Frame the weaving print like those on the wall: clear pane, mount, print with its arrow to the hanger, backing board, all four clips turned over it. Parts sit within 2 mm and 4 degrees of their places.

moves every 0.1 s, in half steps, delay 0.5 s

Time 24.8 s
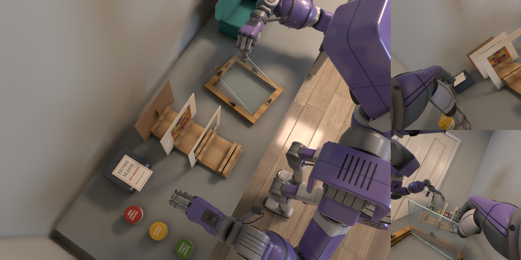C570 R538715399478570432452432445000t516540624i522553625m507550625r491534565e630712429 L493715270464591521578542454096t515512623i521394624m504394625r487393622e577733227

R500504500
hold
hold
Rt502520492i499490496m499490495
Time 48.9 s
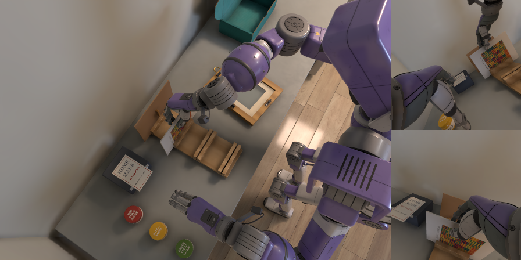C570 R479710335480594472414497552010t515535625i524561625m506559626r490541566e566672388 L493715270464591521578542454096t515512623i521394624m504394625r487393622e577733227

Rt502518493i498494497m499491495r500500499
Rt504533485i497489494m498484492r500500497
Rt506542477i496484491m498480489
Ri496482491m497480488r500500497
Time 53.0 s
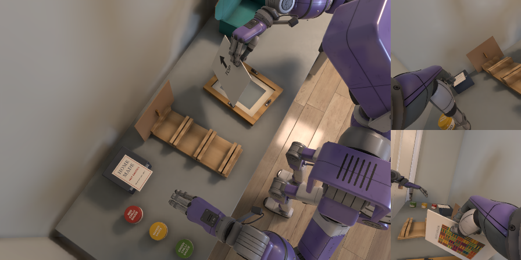C570 R534698383476580445420451465000t515542624i521554625m507552626r490534565e633692436 L493715270464591522578542454096t515512623i521394624m504394625r487393622e577733227

R502502499500498500500
hold
hold
R500514500500494511500
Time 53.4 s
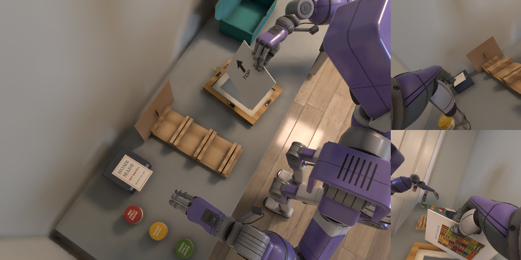C570 R552705382469576443430441459000t515542624i521554625m507552626r490534565e653694435 L494714270464591522578542454096t515512623i521394624m504394625r487393622e577733227

R500526500501490519500
R498534501499490515500
R498532501
R498526501
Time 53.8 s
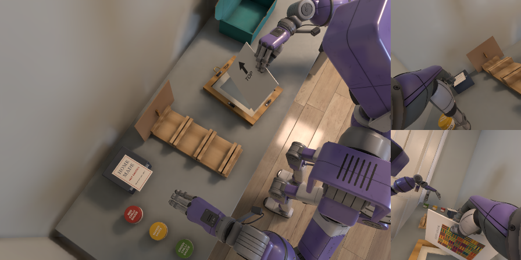C570 R553706382470576443431441458000t515542624i521554625m507552626r490534565e655694435 L493715270464591521578542454096t515512623i521394624m504394625r487393622e577733227

R496520500502496499500
R485512499502484499500e461520500
R473504498500472500500e432526501
R466500496500468500500
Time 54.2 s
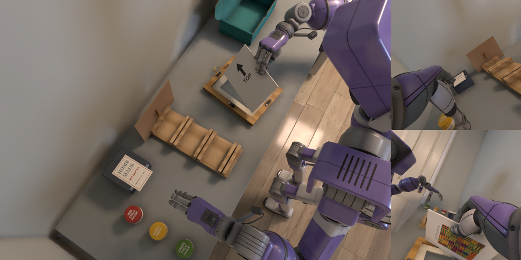C570 R553711382466573441439435455000t515542624i521554625m507552626r490534565e654698433 L493715270464591521578542454096t515512623i521394624m504394625r487393622e577733227

R465500492500468500500
R469500493500474500500
R476502492500480500500
R485504495
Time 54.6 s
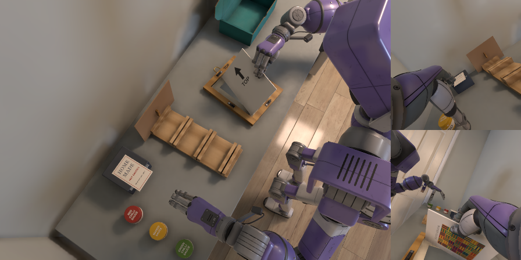C570 R552715382469573440441435451000t515542624i521554625m507552626r490534565e651702433 L494715270464591521578542454096t515512623i521394624m504394625r487393622e577733227

R495506498
hold
R500506500
hold
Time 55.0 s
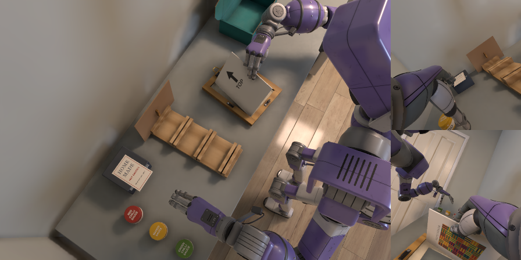C570 R546715381483573434453435440000t516542624i521555625m507552625r490534565e634707432 L493714270464591521578542454096t515512623i521394624m504394625r487393622e577733227

hold
hold
hold
R499504498
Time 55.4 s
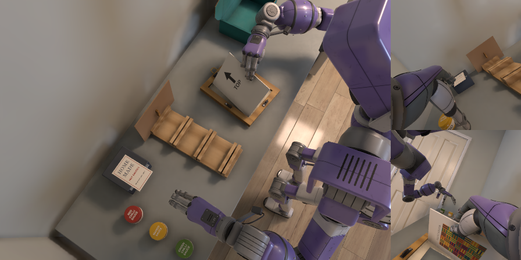C570 R544715380486573433456435438000t516542624i521555625m507551625r490534565e631708431 L493715270464591521578542454096t515512623i521394624m504394625r487393622e577733227

hold
R499502498
R500498500
R502496499
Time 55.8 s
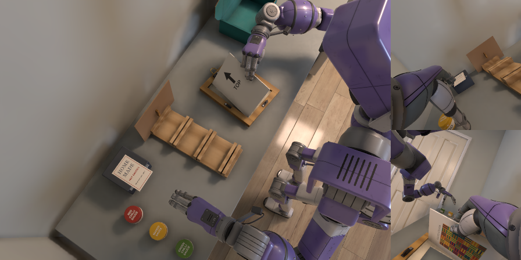C570 R544715380486573433456435438000t516542624i521555625m507551625r490534565e631708431 L493715270464591521578542454096t515512623i521394624m504394625r487393622e577733227

hold
R502496499
hold
hold
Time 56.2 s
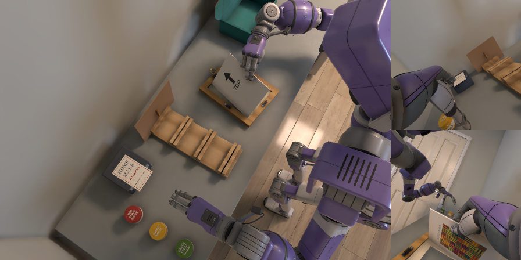C570 R544715380486573433456435438000t516542624i521555625m507551625r490534565e631708431 L493715270464591521578542454096t515512623i521394624m504394625r487393622e577733227

hold
R503500503499498503500
R506502504498498505500
R498502501498494505500
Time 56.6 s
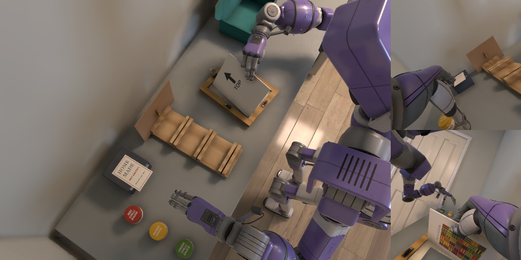C570 R544715380486573433456435438000t516542624i521555625m507551625r490534565e631708431 L493715270464591521578542454096t515512623i521394624m504394625r487393622e577733227

R488500496499488503500
R483500494500486500500
R483500494500486500500
R485500495500488500500
R487500494500490500500
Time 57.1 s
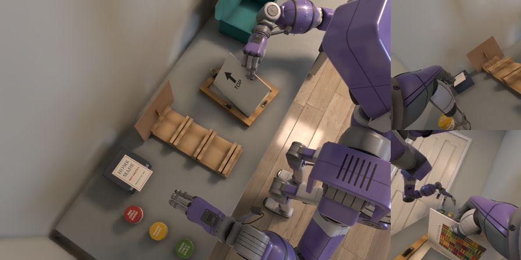C570 R545715381485572433457434438000t516542624i521555625m507551625r490534565e632708431 L493715270464591521578542454096t515512623i521394624m504394625r487393622e577733227

R492504497
R497506499
hold
hold
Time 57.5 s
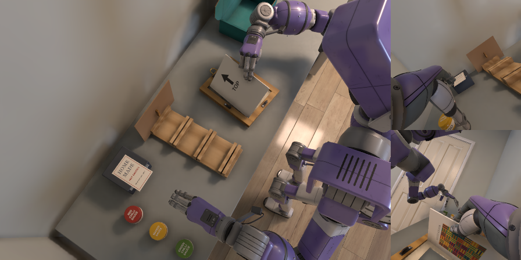C570 R542715380490572431464433435000t516542624i521555625m507551625r490534565e625709429 L493715270464591521578542454096t515512623i521394624m504394625r487393622e577733227

hold
R499502496t502529485i499485493m498485491
R499500496t501510496i500495498m499495497
R501500497502502499500t500499500i500501500m500501500
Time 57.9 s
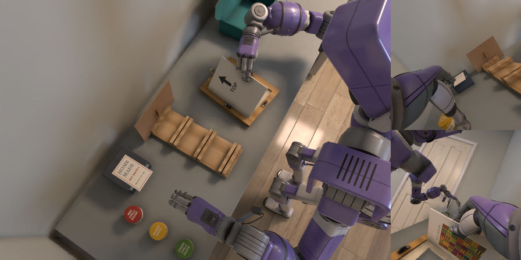C570 R540715379493572431466433434000t516542624i521555625m507551625r490534565e621710428 L493715270464591521578542454096t515512623i521394624m504394625r487393622e577733227

R504500500504504500500t500499500i499501500
R512500508513508499500t500499500i499502500m500502500
R518502514518514497500t500499500i499502500m500502500
R522512517525520497500t500495500i500505500m500507500r500501500e552468523
R522524519527524498500t499488499i501510500m500511500r500504501
R523534521529524497500t499485500i502513500m500515500r500505501
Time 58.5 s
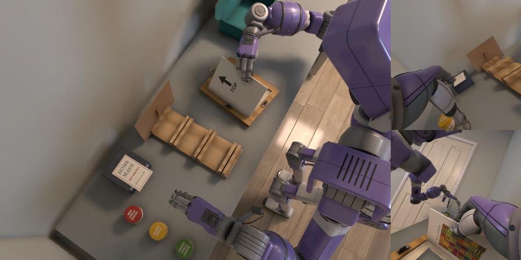C570 R540715379492572431466433434000t516540624i522556626m506552625r490534565e621710428 L493715270464591521578542454096t515512623i521394624m504394625r487393622e577733227

R521546520529522497500t499488500i502511500m500512500r500504501
R518554519527522498500i502505500
R517558515525520497500r500501500
R513556512523516498500r500501500
